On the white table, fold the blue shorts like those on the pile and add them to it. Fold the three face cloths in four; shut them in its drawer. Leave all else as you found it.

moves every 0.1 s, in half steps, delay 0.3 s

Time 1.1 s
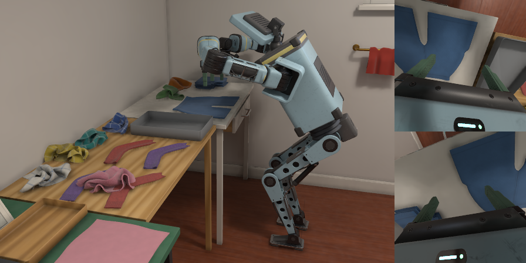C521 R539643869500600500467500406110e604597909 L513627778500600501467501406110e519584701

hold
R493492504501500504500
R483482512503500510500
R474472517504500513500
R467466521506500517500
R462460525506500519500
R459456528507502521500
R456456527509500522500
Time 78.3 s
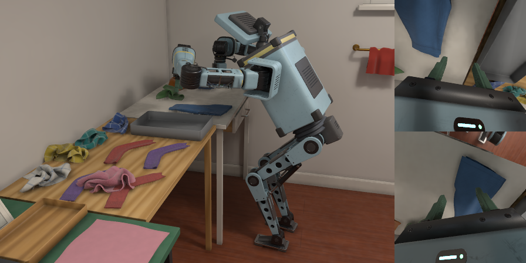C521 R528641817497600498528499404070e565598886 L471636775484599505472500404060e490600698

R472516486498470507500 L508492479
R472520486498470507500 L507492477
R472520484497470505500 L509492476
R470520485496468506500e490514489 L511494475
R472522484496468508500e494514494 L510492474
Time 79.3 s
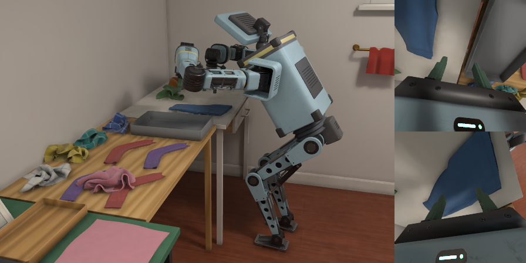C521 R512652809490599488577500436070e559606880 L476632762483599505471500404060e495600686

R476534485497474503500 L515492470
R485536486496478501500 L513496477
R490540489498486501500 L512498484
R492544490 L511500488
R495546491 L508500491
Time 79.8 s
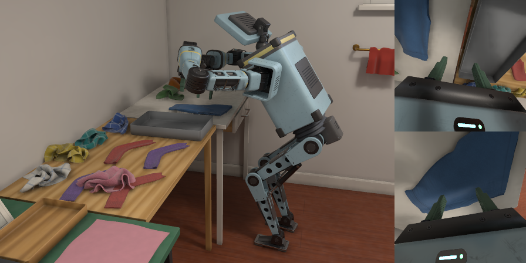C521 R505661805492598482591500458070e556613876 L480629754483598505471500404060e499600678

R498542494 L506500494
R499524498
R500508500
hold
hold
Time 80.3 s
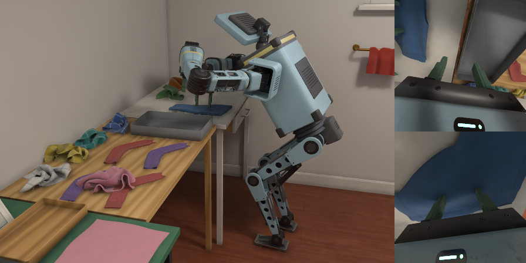C521 R504671803492598482592500460070e556619874 L482629751483598505471500404060e500600676

hold
R499502498
R499504498
R499506498
R499506498
R499506498
R500506500
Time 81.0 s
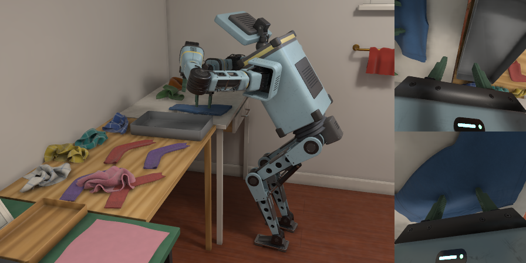C521 R504672802492598482592500460071e556620873 L482629751483599505471500404060e500600676

R500506500
hold
R499504498
hold
R500504500
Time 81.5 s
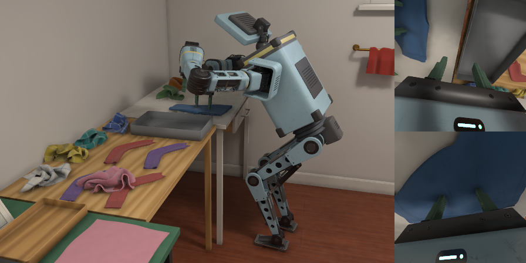C521 R504673802492598482592500460070e556620873 L482629751483599505471500404060e500600676

R500504500500500500492
R500506500
hold
hold
R502506499499500498493
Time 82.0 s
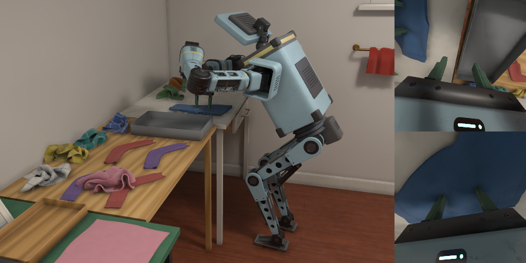C521 R504674802492598482592500460063e556621873 L482629751483598505471500404060e500600676

hold
R500506500500500500492
hold
hold
hold
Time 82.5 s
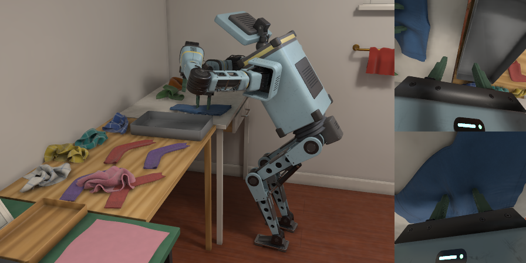C521 R504674802492598481592500460050e556621873 L482629751483598505471500404060e500600676

R500506500499500498493
hold
R500506500500500500492
hold
R503506501500500500493
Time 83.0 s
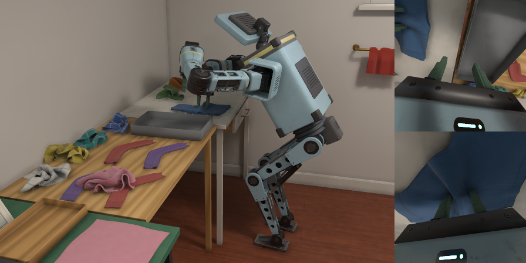C521 R504674802492598481592500460042e556621873 L482629751483598505471500404060e500600676

hold
R500506500499500498492
hold
R503506501502500499492
hold
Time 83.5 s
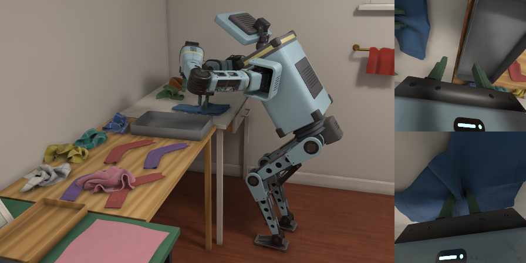C521 R504674802491598481591500460022e556621873 L482629751483598505471500404060e500600676

R500508500499500498493
R500506500499500498500
R501506502502500499495
R501508502502500499495
hold
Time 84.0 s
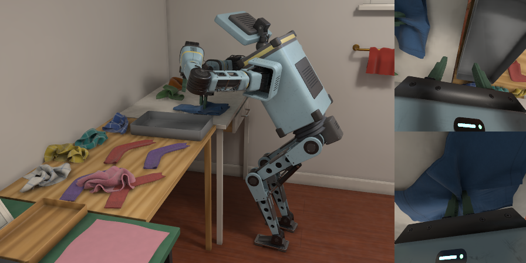C521 R504674802492598481591500460011e556621873 L482629751483598505471500404060e500600676

R501506502
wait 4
R501492502500500500500
R501482502
R501472502
R501464502
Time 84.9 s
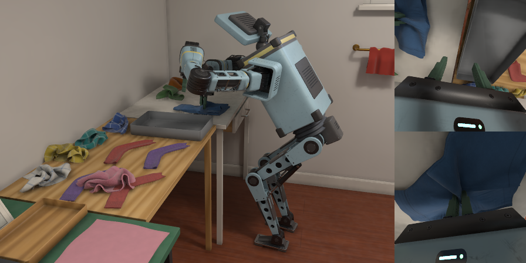C521 R504673802492598481592500460008e556621873 L482629751483599505471500404060e500600676

R501458504
R501458504
R501458502
R503456501
R501458502
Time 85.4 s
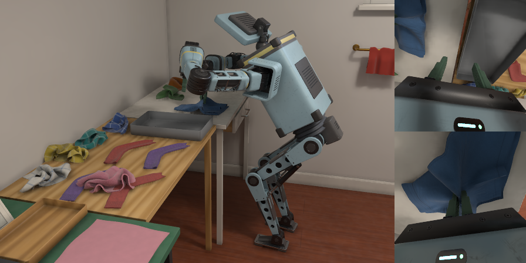C521 R504663803492598481592500460008e556616874 L482629751483599505471500404060e500600676

R501462502
R501466502e501476502
R500472500
R500484500
R500494500
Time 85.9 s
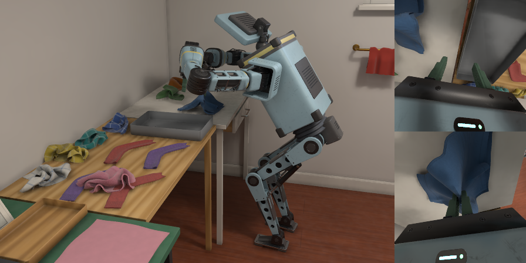C521 R505652803492598481591500460008e555610874 L482629751483599505471500404060e500600676

hold
hold
hold
R501486504
R502470508
R503460510
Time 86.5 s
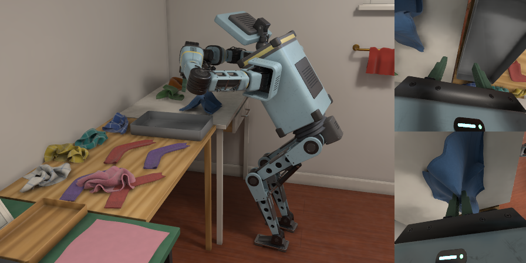C521 R505650803492598481591500460008e555609874 L482629751483599505471500404060e500600676

R502458512
R502454512
R504450511
R502448512
R502450514e505470503
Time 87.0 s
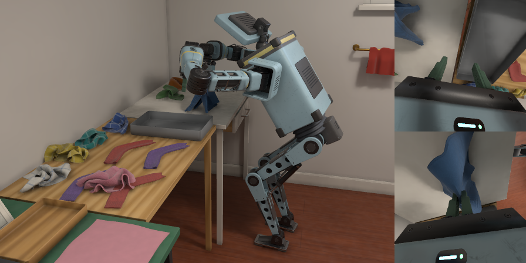C521 R505640806492598481591500460008e556604875 L482629751483599505471500404060e500600676

R502452512e508472506
R504454511e505474503
R503460510e504480501
R501466508e504482501
R501480504e505488503
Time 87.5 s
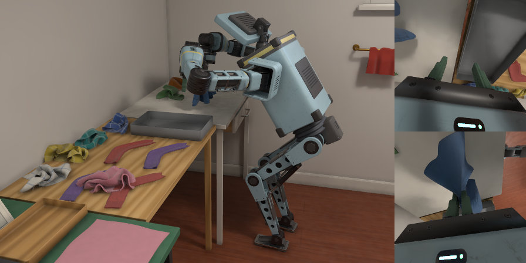C521 R506627809492598481591500460008e557596876 L482629751483599505471500404060e500600676

hold
hold
hold
hold
hold
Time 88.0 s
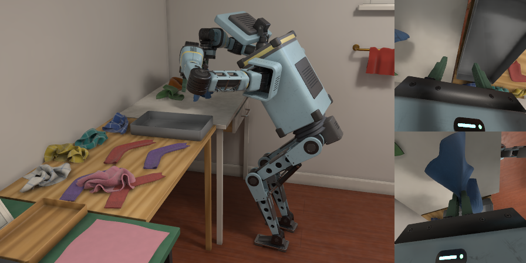C521 R506622811492598481591500460008e558594876 L482629751483599505471500404060e500600676

hold
hold
hold
hold
hold
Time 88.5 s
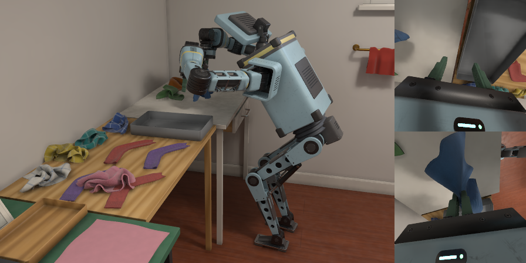C521 R506622811492598481591500459008e558594876 L482629751483599505471500404060e500600676

hold
hold
hold
hold
hold
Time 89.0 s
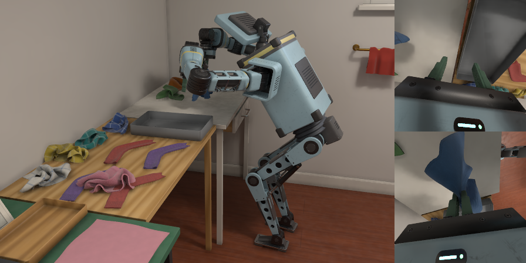C521 R506622811492598481591500460008e558594876 L482629751483599505471500404060e500600676

hold
hold
hold
hold
hold
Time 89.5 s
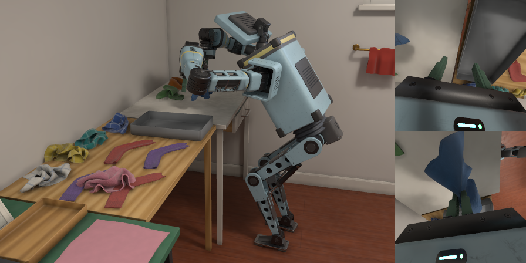C521 R506622811492598481591500460008e558594876 L482629751483599505471500404060e500600676

hold
hold
hold
hold
hold
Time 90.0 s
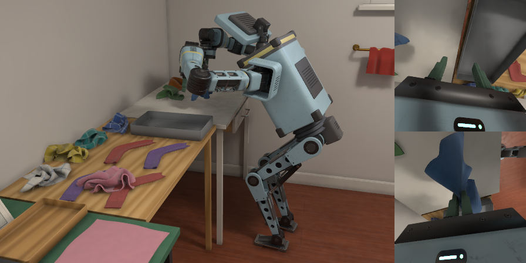C521 R506622811492598481591500460008e558594876 L482629751483599505471500404060e500600676

hold
hold
hold
hold
hold
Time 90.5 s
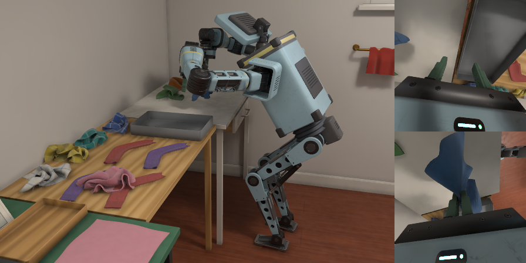C521 R506622811492598481591500460008e558594876 L482629751483599505471500404060e500600676

hold
hold
hold
hold
hold
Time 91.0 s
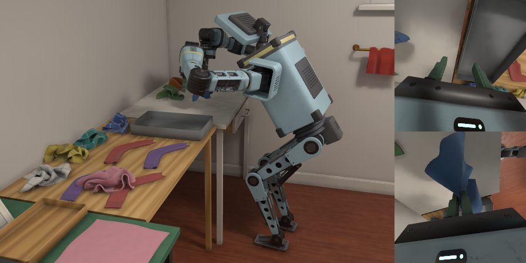C521 R506622811492598481591500460008e558594876 L482629751483599505471500404060e500600676

hold
hold
hold
hold
hold
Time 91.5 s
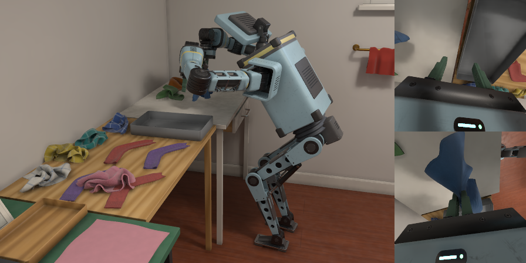C521 R506622811492598481591500460008e558594876 L482629751483599505471500404060e500600676

hold
hold
hold
hold
hold
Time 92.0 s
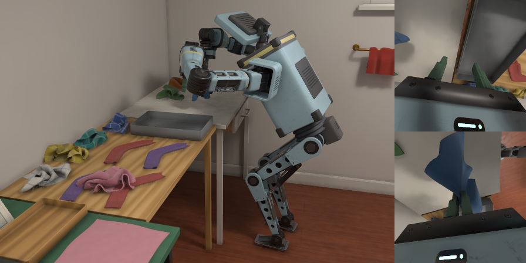C521 R506622811492598481591500460008e558594876 L482629751483599505471500404060e500600676

hold
hold
hold
hold
hold
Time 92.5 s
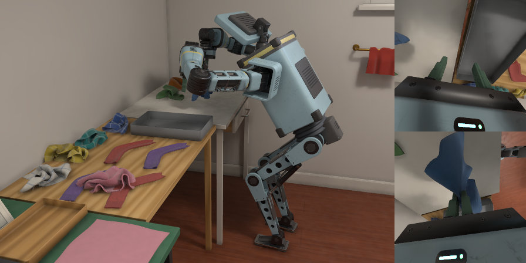C521 R506622811492598481591500460008e558594876 L482629751483599505471500404060e500600676

R500496500 L500498500
R500486500e494506496 L500488500e497504503
R500474500e493504492 L502474499e494500506
R500464500e495494491 L502464499
R500466500 L500466500501500502500
hold
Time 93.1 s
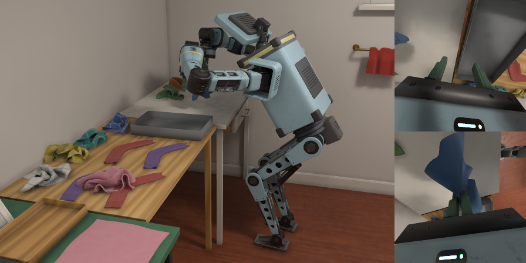C521 R506620811492598481591500460008e557594875 L482627751483598505471500404060e499600677

hold
hold
hold
hold
hold
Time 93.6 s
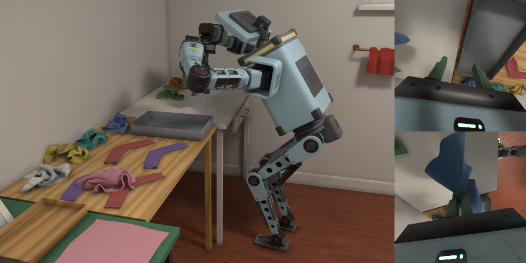C521 R506615811492598481591500459008e557592873 L482622751483598505471500404060e499598677

hold
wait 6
L499500503503496495500
L497500503507492489500
L497502505508490487500
L496502506508490485503
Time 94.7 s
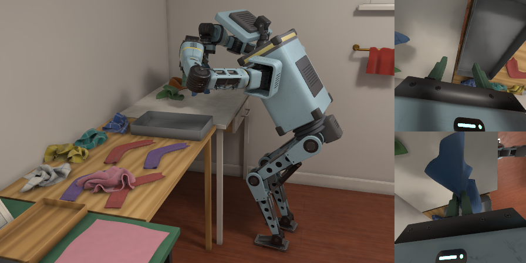C521 R506615811492598481591500459008e557592873 L482622751483598505471500404060e499598677

L496500508510490484500
L496502508510488484500
L498504507512486484500
L498504507511486482500
L497502509511488482500
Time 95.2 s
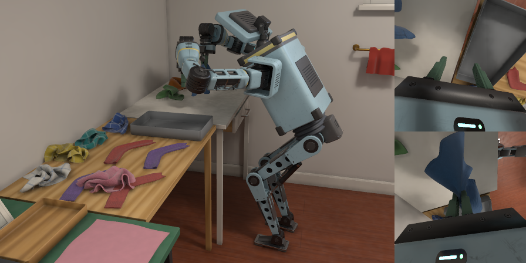C521 R506615811492598481591500459008e557592873 L481622753496599512481511402063e499600677

L497504511511486482500
L499504511513486481500
L499504511513486481503
L500506513512484479500
L501506515512484479500
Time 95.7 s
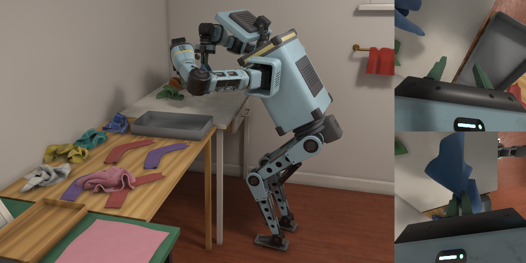C521 R506615811492598481591500459008e557592873 L480624756511597523497524403063e499602676

L499506515514484479500
L501508516514484479500
L501508516513484477500
L502508518513484477503
L502508518514484479500
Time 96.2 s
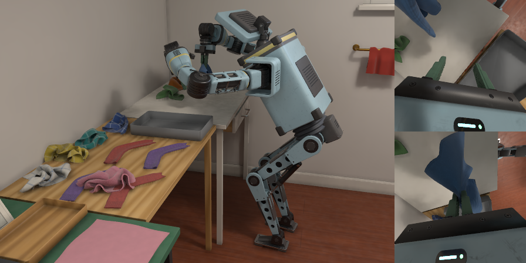C521 R506615811492598481591500459008e557592873 L480625759525589538517534408066e500606675

L504508518514484479500
L504510520513484477500
L505510522513482477500
L503510522513482477500
L505510522514484479503e510510486
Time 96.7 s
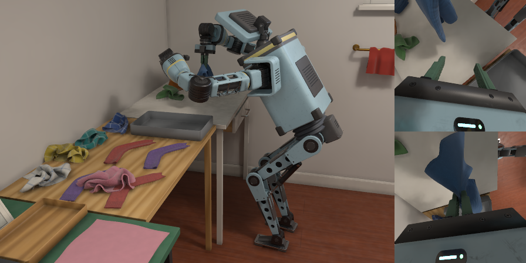C521 R506615811492598481591500459008e557592873 L481627764537576553539539417069e501610673

L505510522514484479500
L505510522513484477500
L506512523513484477500
L506512523514484479500
L506510523514484479500
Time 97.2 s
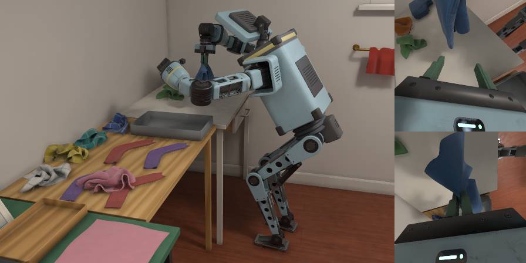C521 R506615811492598481591500459008e557592874 L482630771542560568560538430072e503614671

L506510523512484479500
L506512525512484479503
L506512525512484479500
L507510523513486481500
L507510523512488484500
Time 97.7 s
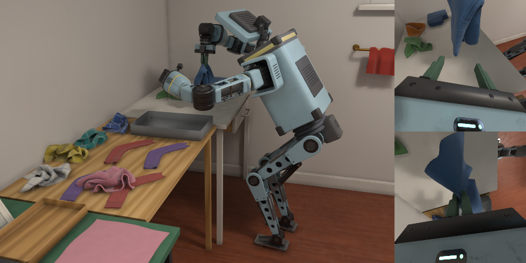C521 R506615811492598481591500459008e557592874 L483633777541541581577532445072e505619669

L509514529507492489500
L514518536
L517520541
L519522546e483510526
L521522550e483512531
